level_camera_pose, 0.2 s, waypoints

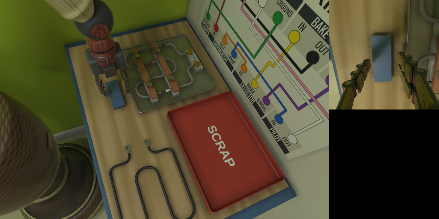R -129 591 367, 1 100 0, 92 -1 38, 56. Camera 651, 6 89 44, 100 -7 0
R468648342501600500592499538056

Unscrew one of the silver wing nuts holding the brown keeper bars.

R475640344501600500591499542034
